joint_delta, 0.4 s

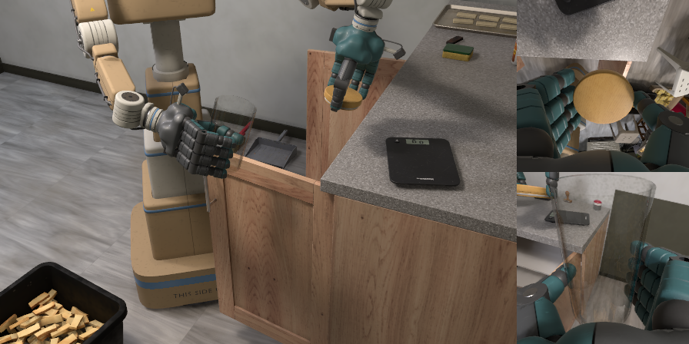R joints 43 -3 43 77 -50 -4, 718 112 501, 42 86 -29, 91 -40 14, 87, tips 0 -60 180, 43 53 184, 14 53 184, -14 53 184, -43 53 184. L joints 48 39 55 -133 110 -36, 617 432 559, -3 -23 -97, 85 -52 10, 90, tips 0 62 180, 43 -55 183, 14 -55 183, -14 -55 183, -43 -54 183. Torso joints 672. Camera 1915 -7 1243, -82 13 -56, 18 98 -4

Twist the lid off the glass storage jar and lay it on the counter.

R500501501499499502485t500526497i500488499m500488499r500488499l500488499 L421561498492454413485t500473498i500513499m500514499r500514499l500513499
